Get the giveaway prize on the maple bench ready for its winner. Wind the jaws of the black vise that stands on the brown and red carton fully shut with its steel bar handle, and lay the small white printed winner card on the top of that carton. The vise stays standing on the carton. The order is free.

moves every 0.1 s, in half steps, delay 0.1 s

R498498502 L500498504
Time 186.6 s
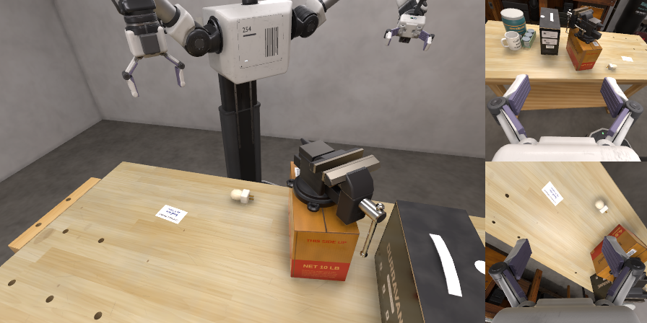C536 R450548400500600500589500546096e408472464 L625547466458532415409489540096e642487579

R498504502 L500504504
R498518502e504518496 L500518502e500516494
R500536504e504536498 L498536502e498534492
R500550504e504550498 L498548502e498546494
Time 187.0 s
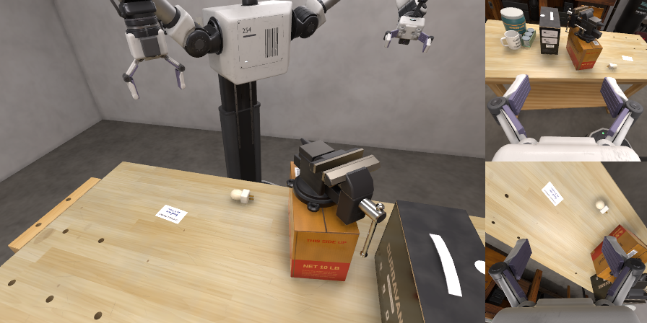C536 R450551400500600500589500546096e408472463 L625549466458532415409489540096e642488579

R500548502e504548496 L498548502e500546494
R498542502e504544498 L500542504e498544496
R498526502e506532500 L500526504e498530498
hold
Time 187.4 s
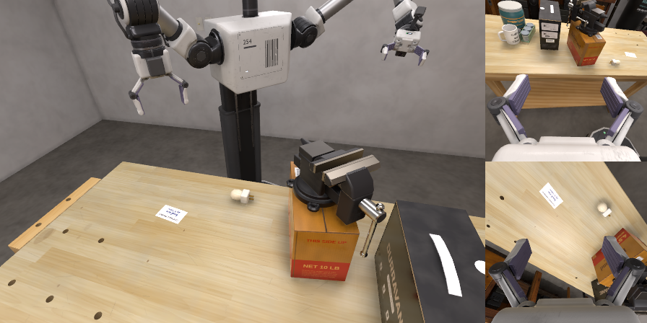C536 R450560400500600500589500546096e408482463 L625559466458532415409489540096e642498579

hold
L498498504
hold
hold
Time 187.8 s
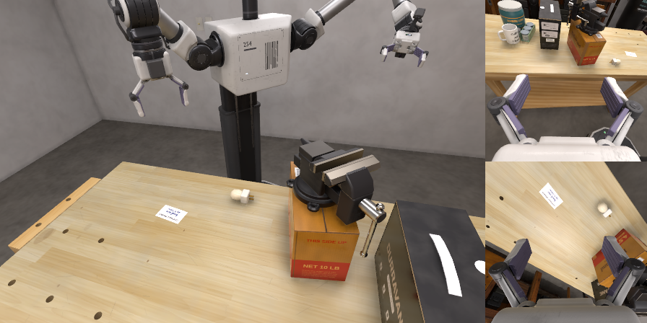C536 R450561400500600500589500546096e408484464 L625559466458532415409489540096e642500579

R510496496502508498500
R522490488504516494460
R536484479506526490460
R546482475508532488460
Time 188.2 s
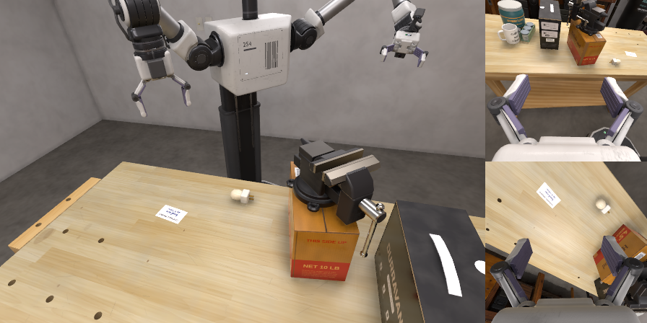C536 R454559398503600503593496537078e413482462 L625559466458532415409489540096e642500579

R549480471508536486462
R549478469508538486500
R549478469508538484500
R549478469508538484500
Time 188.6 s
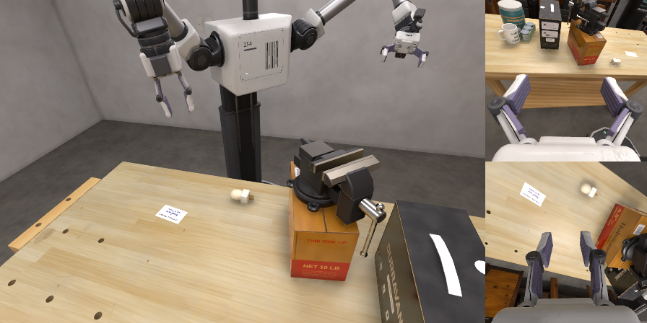C536 R464555391513599506598486513040e424480457 L625559466458532415409489540096e642500579

R549478469508538484500
R549478469508538486500
R551478469508538484500
R551476469508538484500
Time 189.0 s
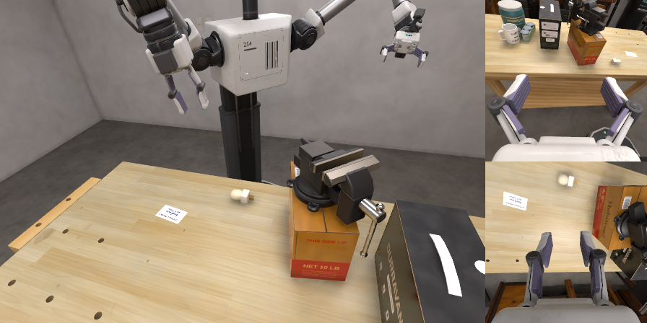C536 R473551386522597507597478490040e431480454 L625559466459532415409489540096e642500579

R551476469508538484500
R549478469508538484500
R549478469508538484500
R549478467508538484500
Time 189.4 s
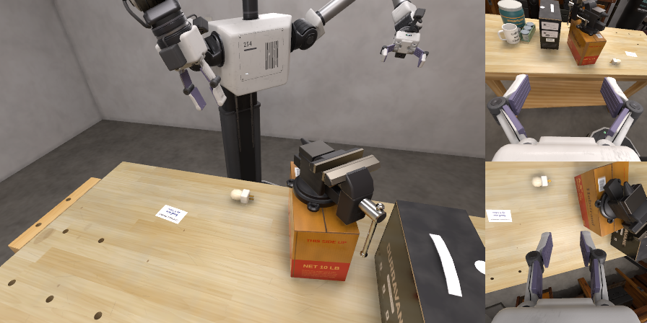C536 R484547378535594505587470461040e440481449 L625559466458532415409489540096e642500579

R549478467508538484500
R549478467508538484500
R549478469510538484500
R549476467510540484500
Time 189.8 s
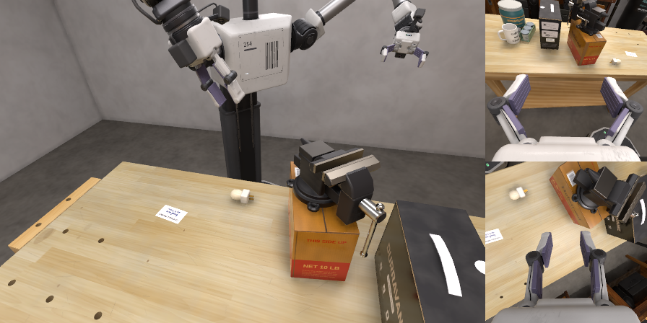C536 R493543372543590502574466442040e445483447 L625559466458532415409489540096e642500579

R549476467508540486500
R549476467508538486500
R551476469508538484500
R549476467508538484500
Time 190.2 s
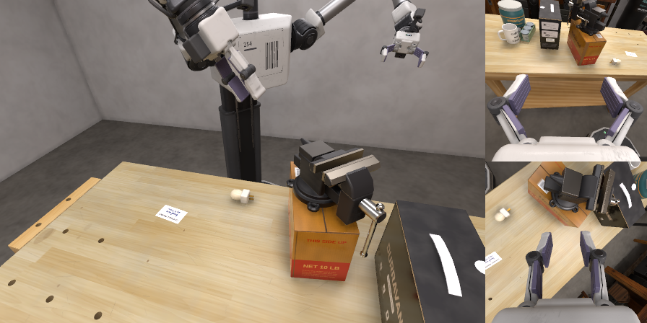C536 R504539366551586495553465423040e452484444 L625559466458532415409489540096e642500579

R547478467508538484500
R547478467508538484500
R547478467508540484500
R547476467508540486500
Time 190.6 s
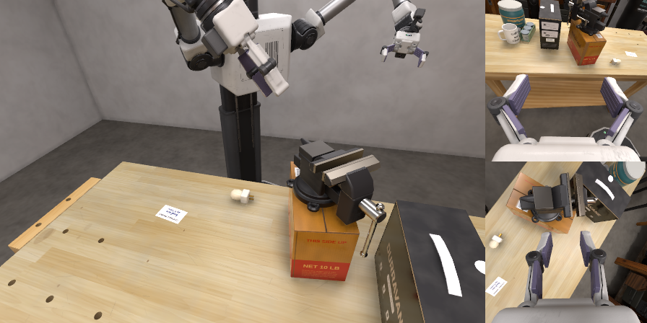C536 R514535359557581486528466410040e458487442 L625559466458532415409489540096e642500579

R547482467508538486500
R547490467508538486500
R547506467508538484500
R547520465508538484500
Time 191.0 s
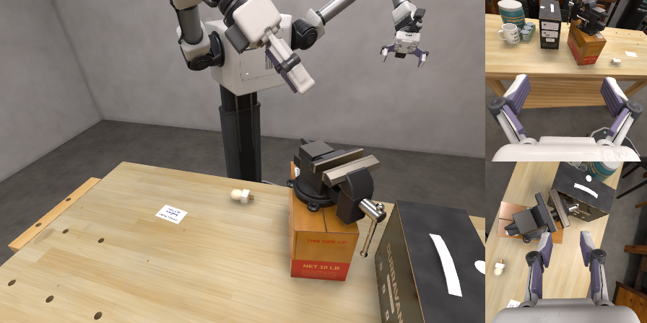C536 R525532351559577475497471404040e467490440 L625559466458532415409489540096e642500579

R547538465508538484500
R545548465508540486500 L498498502
R545556467508540486500
R545558467506538486500
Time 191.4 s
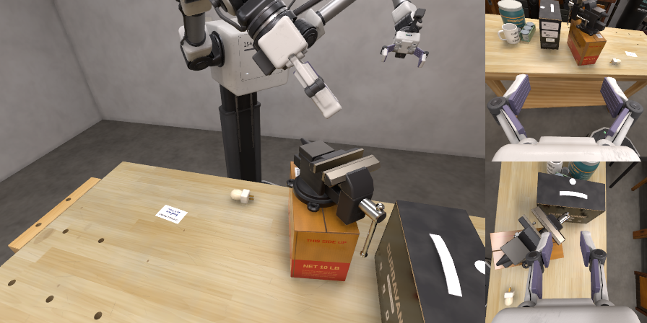C536 R534540345558574466473478406040e473494438 L625559466458532415409489540096e642500579

R545558467506538484500
R545558467508538484500
R545558467508540486500
R545560467508540486500
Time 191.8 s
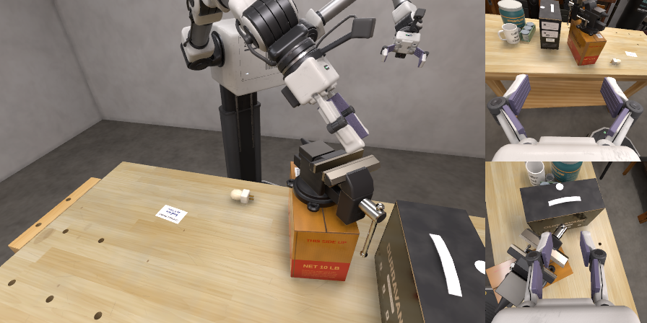C536 R544551338555570456449487415040e481501435 L625559466458532415409489540096e642500579

R545558467508538486500
R543556469508536486500
R536548473506532488500
R526536480504526490500
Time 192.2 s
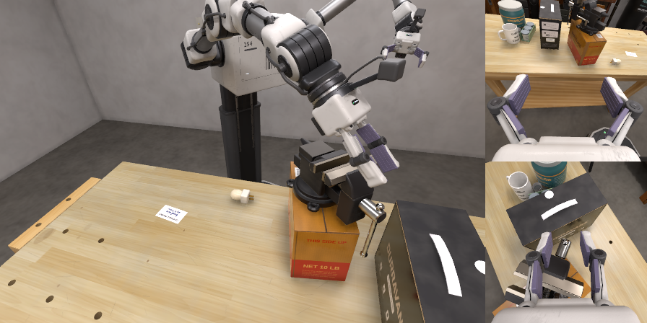C536 R554563332549569447429497430040e491514432 L625559466458532415409489540096e642500579

R512520490
R500506498500506498500
hold
hold
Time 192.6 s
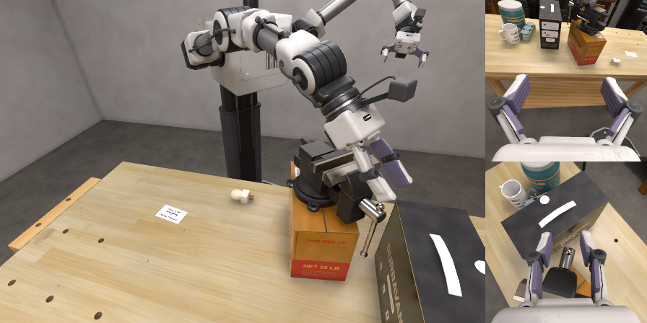C536 R557566329546568444423500437040e495523430 L625559466458532415409489540096e642500580

hold
hold
hold
R492498506
R490498506
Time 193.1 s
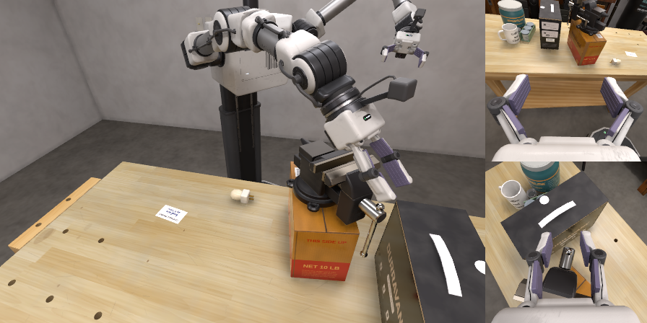C536 R557566329546568444423500437040e495522431 L625559466458532415409489540096e642500579

hold
hold
hold
R494514504500502500490
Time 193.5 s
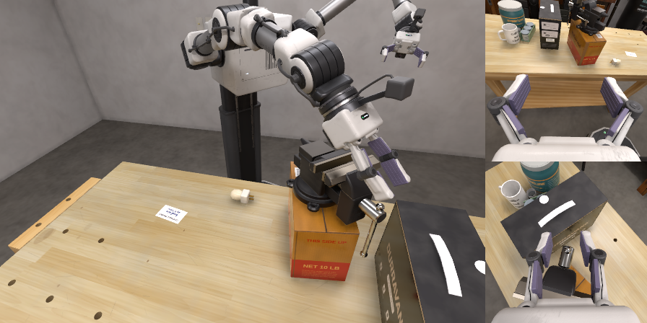C536 R556566329546568443423500437040e494521431 L625559466458532415409489540096e642500579

R494530506500504500500
R494542506502506500500
R494540506502506502500
R494534506
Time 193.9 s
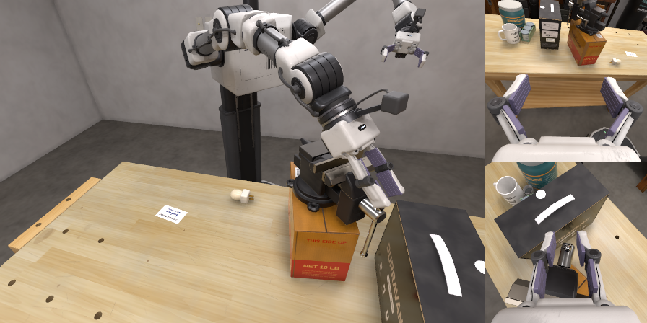C536 R556572330544569443421500439030e495522431 L625559466458532415409489540096e642500579

R494524506500504500500
R494512504
hold
hold
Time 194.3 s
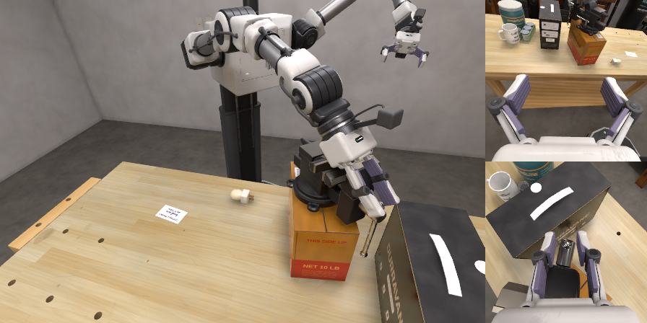C536 R555577330543569442419500441030e496523431 L625559466458532415409489540096e642500579

R496498504500500500480
hold
hold
hold
R496496504
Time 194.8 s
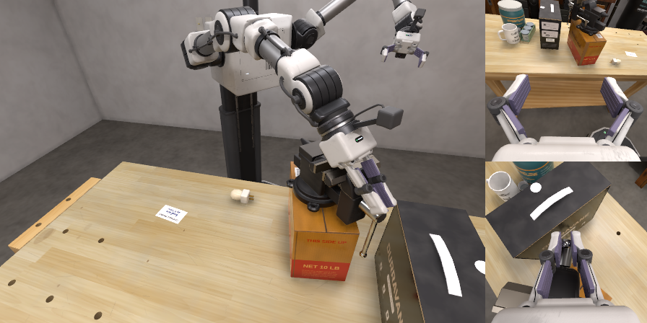C536 R555577330543569442419500441013e496523431 L625559466458532415409489540096e642500579

R496482502500500500496
R498466504498498502500
R506450508494490508500
R516446514488480514500
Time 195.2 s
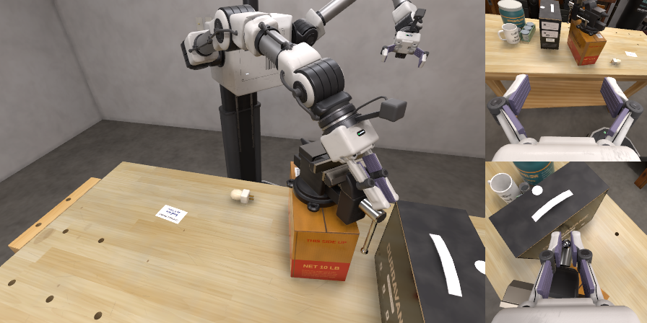C536 R556572330542570442421497439013e496521431 L625559466458532415409489540096e642500580

R528452517484474520500
R534464521482472520500
R538482521484474520500
R536494521484474520500
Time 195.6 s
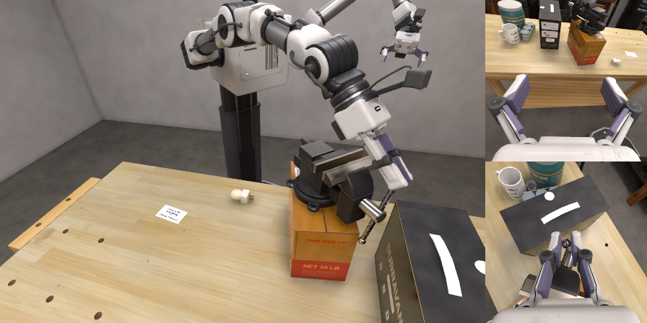C536 R561565333543569442432482429013e498520433 L625559466458532415409489540096e642500580

R530508519484474522500
R526518518484472520500
R522526516484474520500
R520526516484474520500
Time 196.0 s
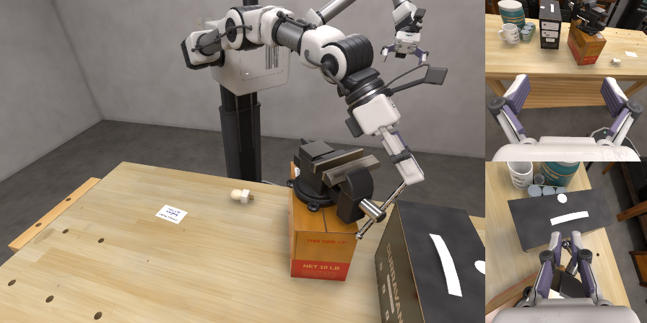C536 R568567336543570442450465421013e502523435 L625559466458532415409489540096e642500579

R518526514484474522500
R516528514486476520517
R508520510490484512500
hold
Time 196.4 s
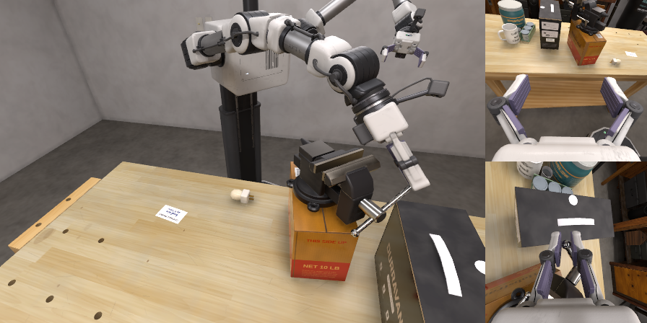C536 R572572338542569442469451419018e505526435 L625559466458532415409489540096e642500579

R494498504500498500500
hold
hold
hold
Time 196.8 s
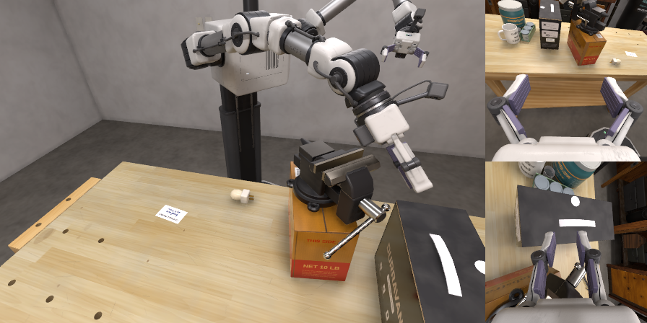C536 R572573338543569442471450419030e505526435 L625559466458532415409489540096e642500579

hold
R482490484504508490540
R467480469506516480540
R453476457507522472540
R447480459509524470540
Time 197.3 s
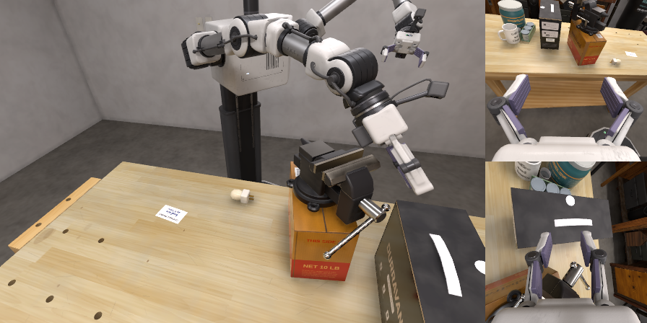C536 R570571335544568441464454419052e503528434 L626559466458532415409489540096e642500579

R443482459509526468523
R441488461509526468500
R435494465509526468500
R429498467509526468500
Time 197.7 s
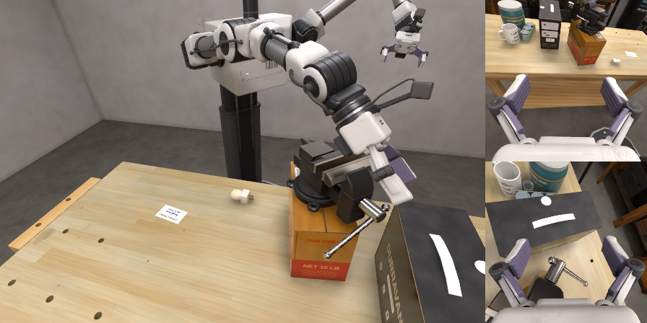C536 R559568325548562438440471426096e495528429 L625559466458532415409489540096e642500580

R427502471507524468500
R427510473509524468500
R427524471509524470500
R430542475508522474500
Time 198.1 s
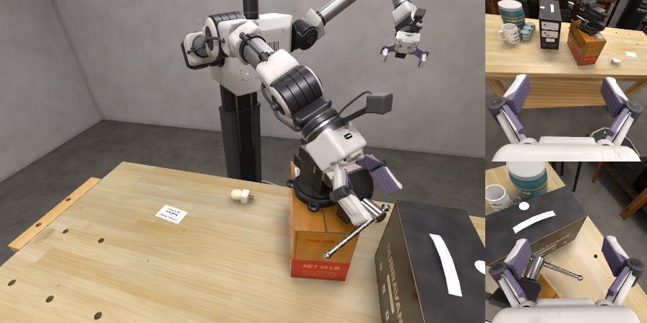C536 R546569318550556433424491436096e487525426 L625559466458532415409489540096e642500580

R436564491504514486500
R440576509502506494500
R450580527
R465576539
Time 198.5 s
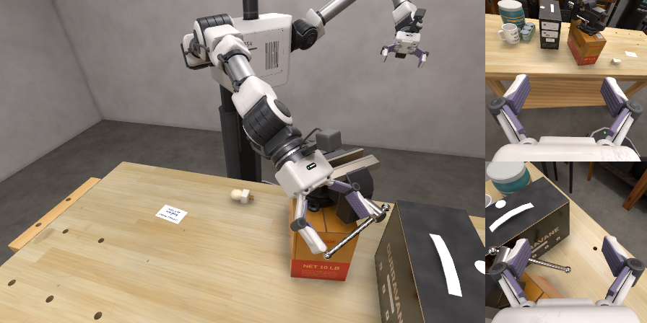C536 R534582316549553431418500442096e481525424 L625559466458532415409489540096e642500579

R487572538
R509566530
R528554501
R536540473
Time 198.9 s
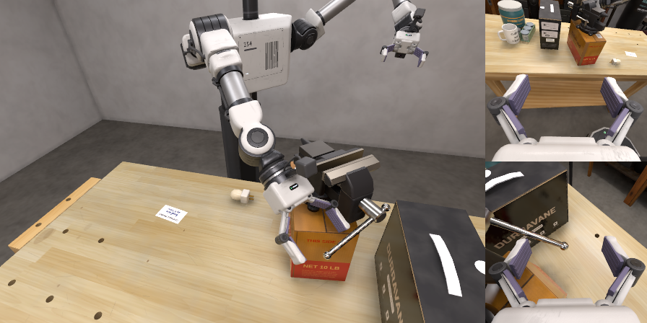C536 R532594321549553431418500442096e481526424 L625559466458532415409489540096e642500579

R515506462
R477464466
R458418477
R468394493
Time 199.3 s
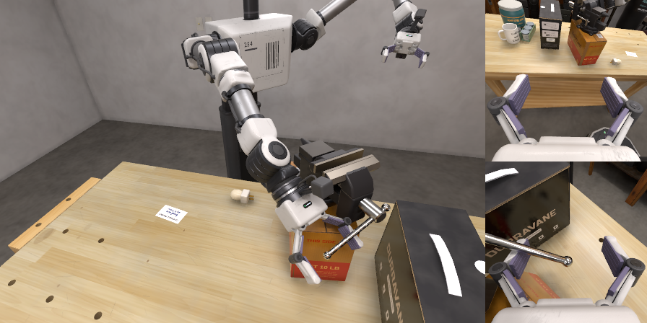C536 R535595314549554431419500442096e482536422 L626560466458532415409488540096e642500580

R500388508
R534392523
R569410537
R591432546
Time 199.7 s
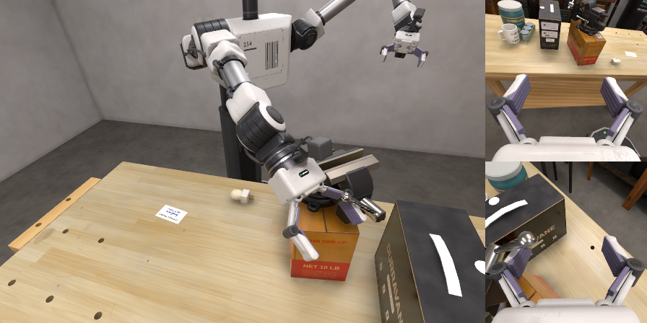C536 R535577315549553431419500442096e482526424 L625559466458532415409489540096e642500579

R591464546
R579490541
R567508535
R561516533
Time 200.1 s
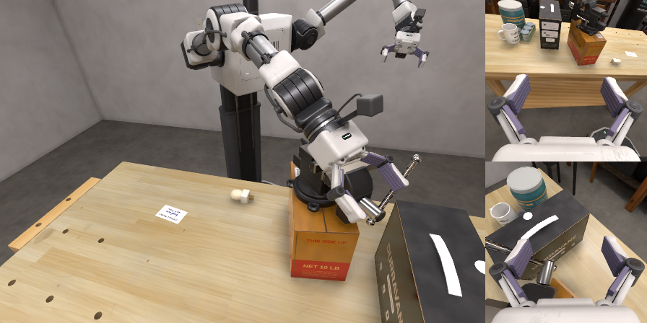C536 R552569322549553431418500443095e492521429 L626559466458532415409489540096e642500579

R530510515
R484498488
R443490465
R429488457
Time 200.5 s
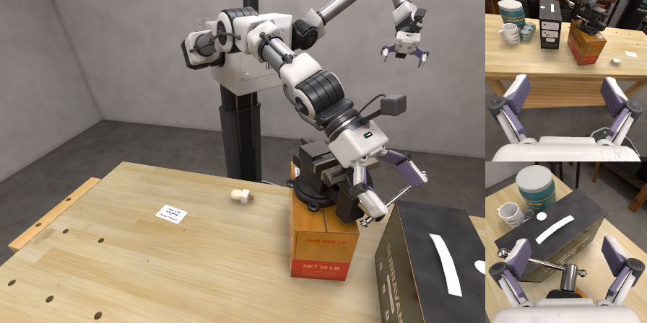C536 R559571325549553431418500442096e496524431 L626559466458532415409489540096e642500580

R417504462
R403522472
R416530486
R452516497
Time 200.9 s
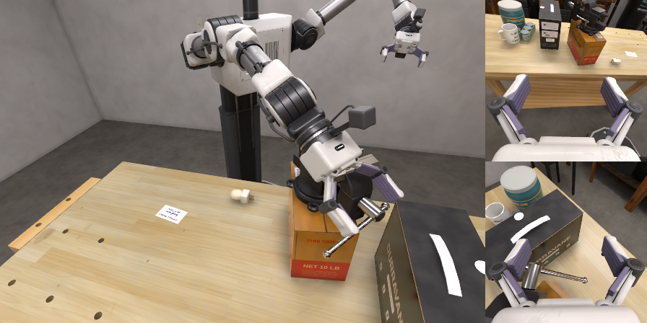C536 R542573316549553431418500442096e485526425 L625559466458532415409489540096e642500580

hold
hold
hold
hold
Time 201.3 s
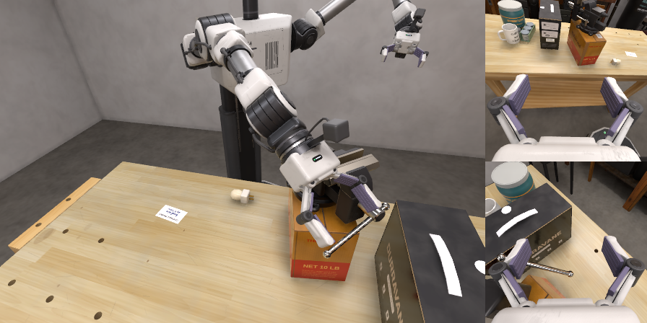C536 R539574315549553431418500442096e484525425 L625559466458532415409489540096e642500580

hold
hold
R494498506
hold
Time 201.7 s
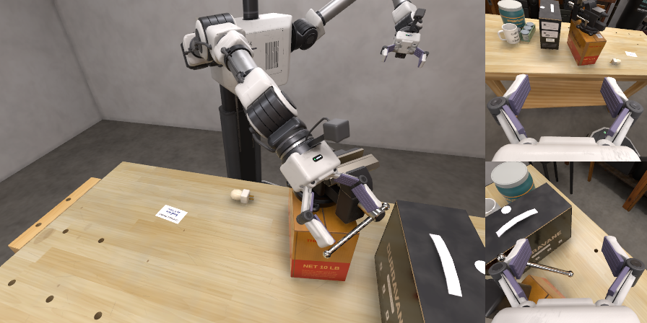C536 R539574315549553431418500442096e484525425 L625559466458532415409489540096e642500579

hold
hold
R474530508
R454562517
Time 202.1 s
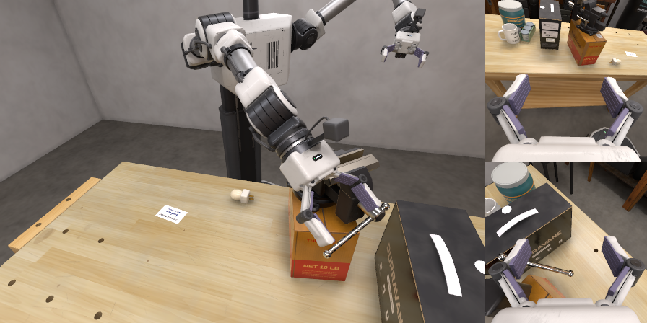C536 R538575316549553431418500442096e483524425 L625559466458532415409489540096e642500579

R449580527
R463578537
R487572538
R509566528
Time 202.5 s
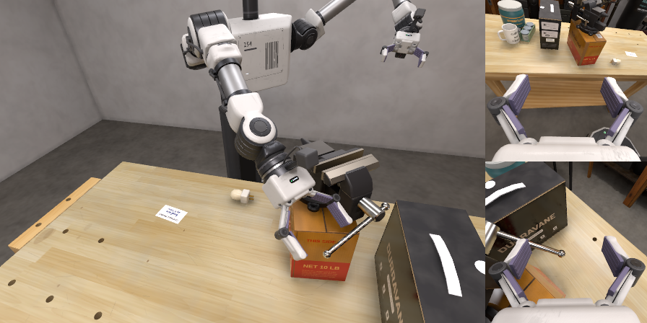C536 R531591321549553431418500442096e480524424 L625559466458532415409489540096e642500580

R528552501
R537540473
R513504462
R475460464
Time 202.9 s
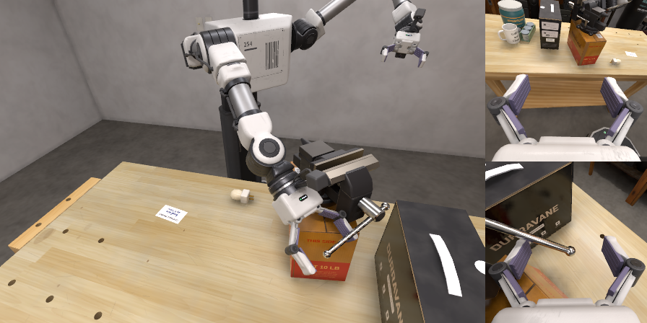C536 R537599317549554431419500442096e485536422 L626559466458532415409489540096e642500579

R458416477
R470394493
R504390510
R538392523
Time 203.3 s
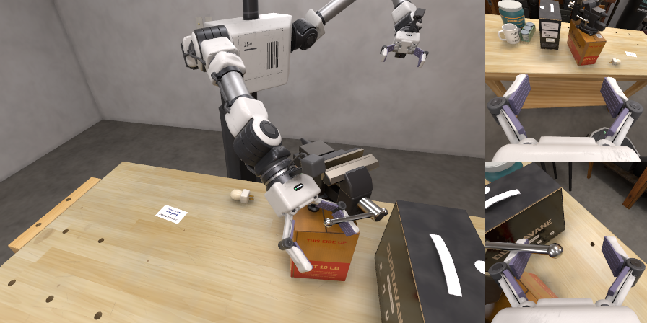C536 R532584314549553431419500442096e481531422 L625559466458532415409489540096e642500580

R571412539
R591434546
R591466548
R579494541
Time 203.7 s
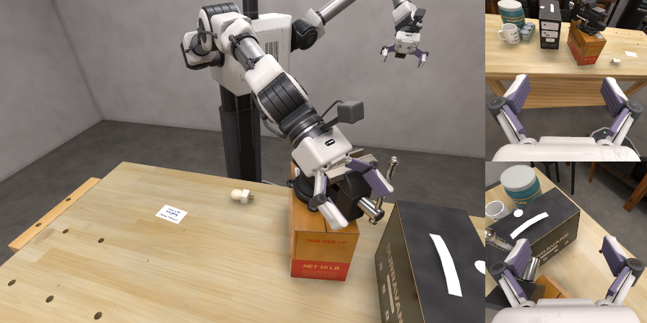C536 R546569320549553431418500442095e487520428 L625559466458532415409489540096e642500579

R565510535
R559516531
R524508512
R478498484
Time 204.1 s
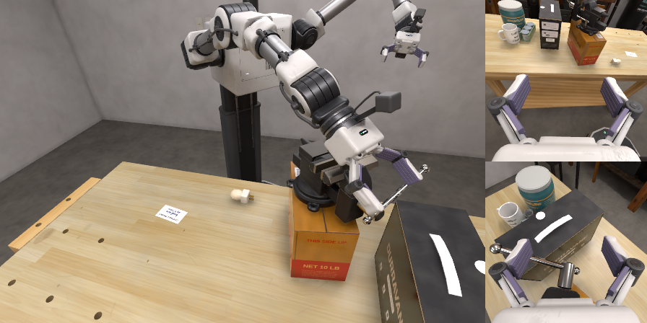C536 R560570326549553431418500442096e496521432 L625559466458532415409489540096e642500580

R439490463
R427490457
R415504464
R403526474
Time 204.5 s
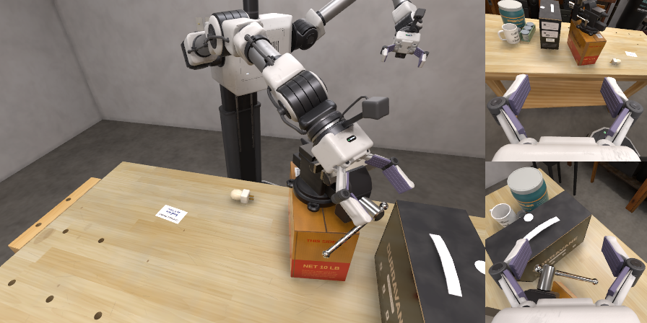C536 R548570318549553431418500442096e489525427 L625559466458532415409489540096e642500579

R406552490
R422570507
R444580523
R461580535
